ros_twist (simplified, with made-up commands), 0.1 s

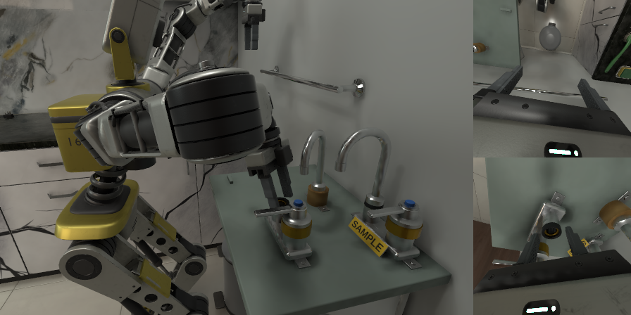R 378 -230 76, 24 -24 -94, 72 70 0, 52. L 406 268 387, 0 0 -100, 0 100 0, 110. Base. Camera 212 -699 379, 13 91 -39, 99 -15 -1

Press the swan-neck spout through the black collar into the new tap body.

right_twist: {linear: {x: -0.033, y: 0.040, z: 0.191}, angular: {x: 0.15, y: -0.09, z: -0.31}}
right_gripper: {position: 0.052}
left_twist: {linear: {x: 0.000, y: 0.000, z: 0.000}, angular: {x: 0.00, y: 0.00, z: 0.00}}
left_gripper: {position: 0.110}
cmd_vel: {linear: {x: 0.000, y: 0.000}, angular: {z: 0.00}}
